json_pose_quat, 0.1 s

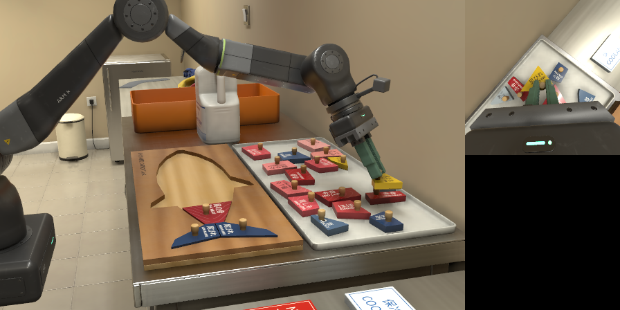R 826 -187 94, 36 -35 -86, -70 -71 0, 12. Base. Camera 372 -1033 417, 19 94 -30, 98 -20 -2
{"arm": {"position": [0.826, -0.187, 0.094], "rotation": [0.098, 0.893, -0.366, 0.243], "gripper": 0.012}, "base": [0.000, 0.000, 0.000]}

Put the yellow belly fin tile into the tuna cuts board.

{"arm": {"position": [0.767, -0.170, 0.099], "rotation": [0.095, 0.898, -0.356, 0.242], "gripper": 0.000}}
